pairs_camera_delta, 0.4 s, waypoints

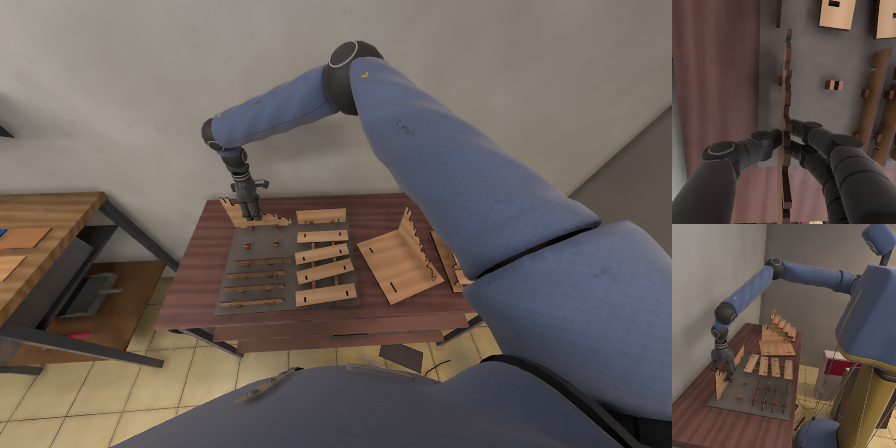R -329 -41 919, 0 68 73, 8 73 -68, 0, tips 0 -12 176, 15 11 178, -15 11 178. Camera 799, 0 -62 -78

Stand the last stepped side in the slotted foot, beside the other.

position x=+7 y=-52 z=-69 rotation rx=-0.2 ry=+0.5 rz=+0.7 grip=-1 thumb thumb_x=+0 thumb_y=+23 thumb_z=-12 index index_x=+0 index_y=-18 index_z=-9 middle middle_x=+0 middle_y=-18 middle_z=-8
